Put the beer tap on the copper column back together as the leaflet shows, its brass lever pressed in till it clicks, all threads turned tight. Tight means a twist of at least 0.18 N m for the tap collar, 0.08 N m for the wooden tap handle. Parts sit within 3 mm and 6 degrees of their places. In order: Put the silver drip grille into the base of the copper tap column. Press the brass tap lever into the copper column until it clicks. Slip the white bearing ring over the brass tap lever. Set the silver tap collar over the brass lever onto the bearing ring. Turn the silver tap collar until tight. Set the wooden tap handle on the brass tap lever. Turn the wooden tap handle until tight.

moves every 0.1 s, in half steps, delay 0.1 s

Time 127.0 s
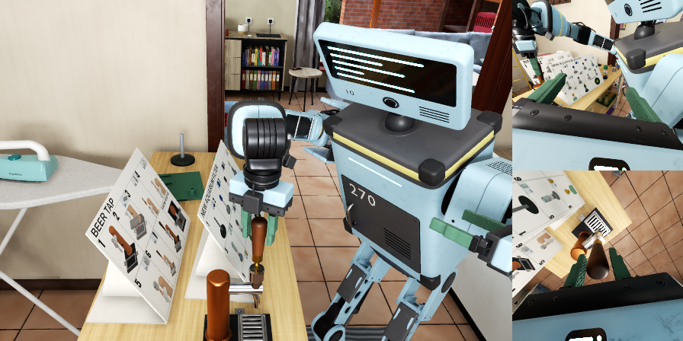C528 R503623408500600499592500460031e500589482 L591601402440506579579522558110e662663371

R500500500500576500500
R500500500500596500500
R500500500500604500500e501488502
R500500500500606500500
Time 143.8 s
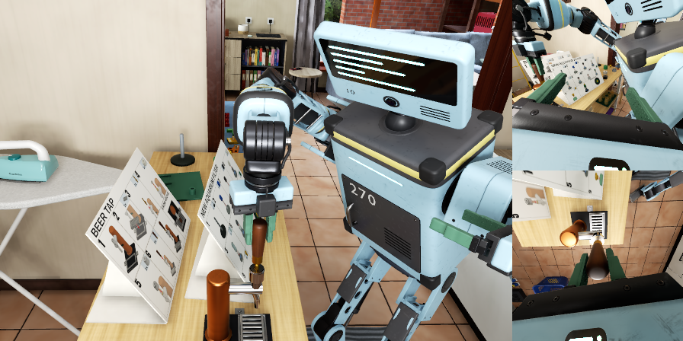C528 R503624408500600499590501543041e507573485 L591601402440506579579522558110e662663372

R500502500500402500500
R501502498500396500500
R501500498500394500500
R500500500500394500500
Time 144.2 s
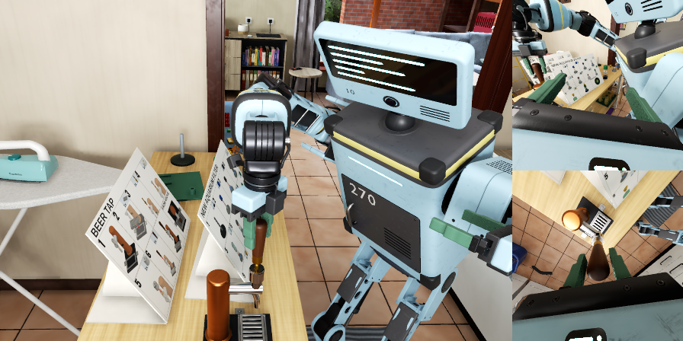C528 R503624408500600499535501594041e505577485 L591601402440506579579522558110e662663372

R500500500500394500500
R502500501500394500500
R500500500500394500500
R500500500500394500500
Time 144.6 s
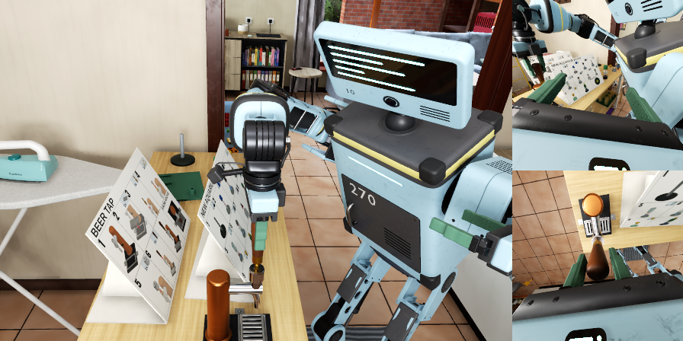C528 R503624408500600499456501590041e503580484 L591601402440506579579522558110e662663372

R500500500500394500500e496508499
R500502500500394500500
R500500500500394500500
R500500500500394500500
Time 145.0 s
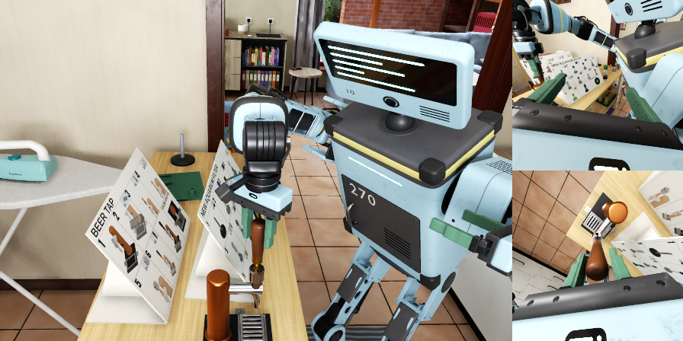C528 R503624408500600499408500540041e502583484 L591601402440506579579522558110e662663372

R500500500500394500500
R500500500501394498500
R500500500500394500500
R500500500500394500500
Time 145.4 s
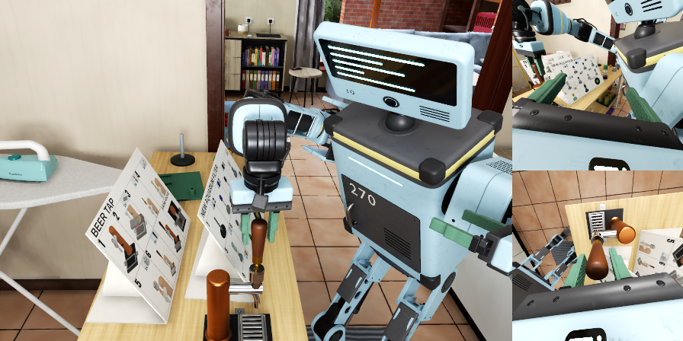C528 R503624408500600499412500452041e501586483 L591601402440506579579522558110e662663372

R500500500500394500500
R500500500500394500500e499504496
R500500500500394500500
R502500501501394498500
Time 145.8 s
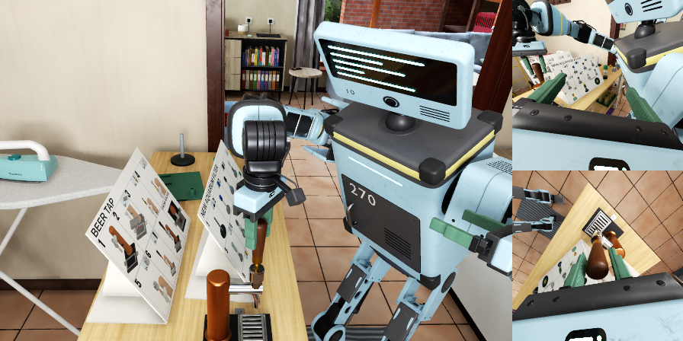C528 R503624408500600499474499403041e501587483 L591601402440506579579522558110e662663372

R500502500501394498500
R500500500500394500500
R500500500500394500500
R500500500500394500500
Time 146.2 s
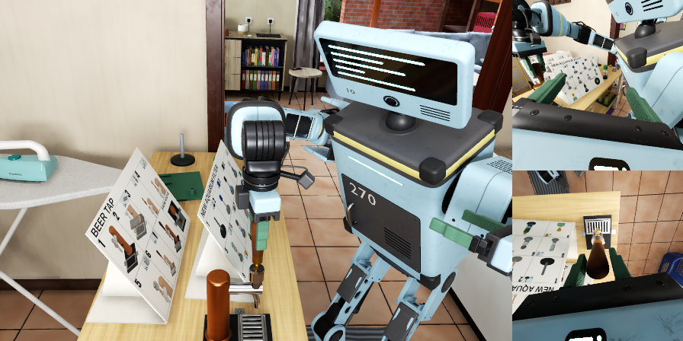C528 R503624408500600500544499410041e500589482 L591601402440506579579522558110e662663372

R500500500500398500500
R500500500500414500500
R501500498500440500485
R501500498500490500500
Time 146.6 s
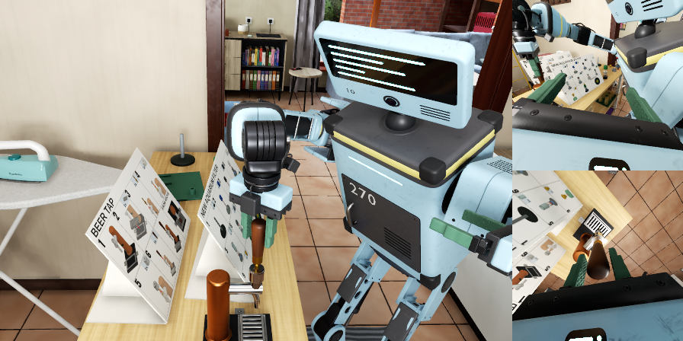C528 R503624408500600500591500459041e500590482 L591601402440506579579522558110e662663372

R500500500500540500500
R500500500500576500500e501490504
R500500500500596500500
R500502500500606500500
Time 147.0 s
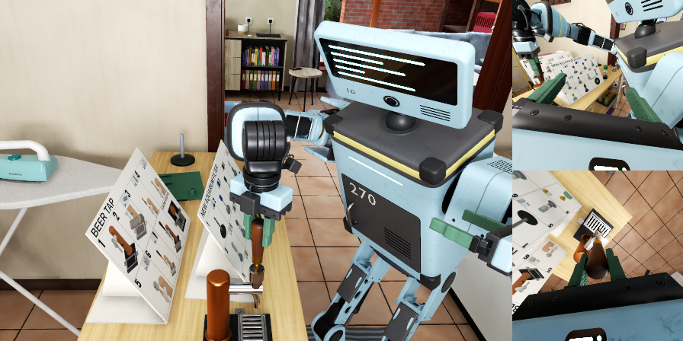C528 R503624408500600499564499423031e500589482 L591601402440506579579522558110e662663372

R500502500500606500500
R500502500500606500500
R500502500500608500500
R500502500500608500500
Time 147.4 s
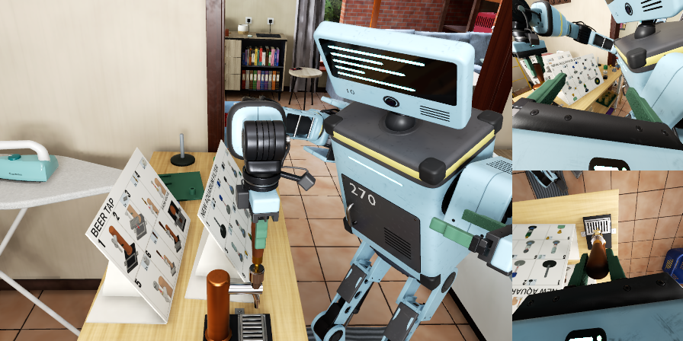C528 R503624408500600499498499400031e500588483 L591601402440506579579522558110e662663372

R500502500500606500500
R500502500500606500500
R500502500500606500500e503486503
R500502500502606501500
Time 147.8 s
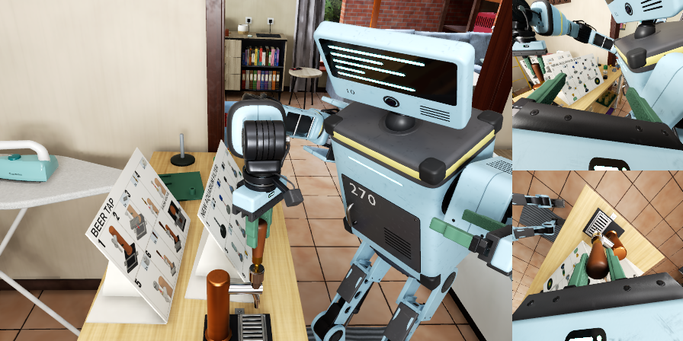C528 R503624408500600499427499432031e501586484 L591601402440506579579522558110e662663372

R498502499502606501500
R498502499500608500500
R498502499500606500500
R499502498502606501500
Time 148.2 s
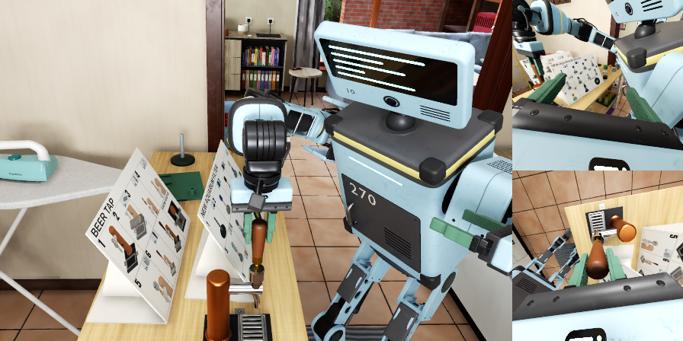C528 R504624408500600499400500507031e501583484 L591601402440506579579522558110e662663372

R498502499502608501500
R498502499500608500500
R498502499500606500500e508480500
R498502499500606500500
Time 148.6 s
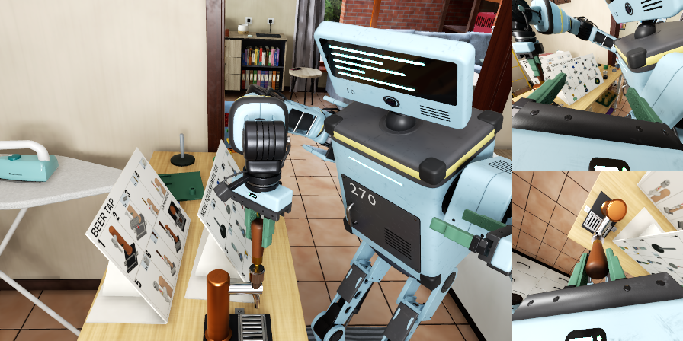C528 R504624408500600499436501577031e503580485 L591601402440506579579522558110e662663372

R496502499502606501500
R496502499502606501500
R496502501501606502500
R496502501502606501500
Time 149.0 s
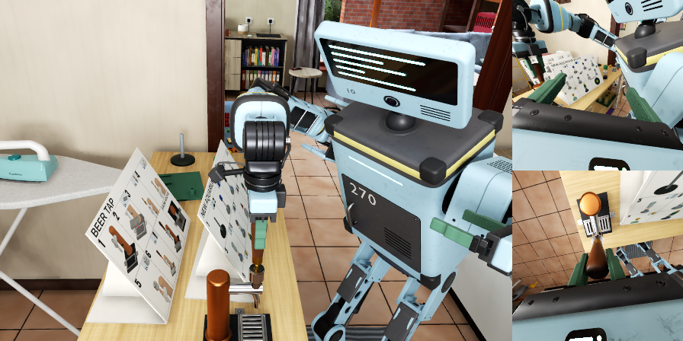C528 R504624408500600499512501599031e505577485 L591601402440506579579522558110e662663372

R498502501502606501500
R498502501502598501500
R498502501500588500500
R498502501500576500500
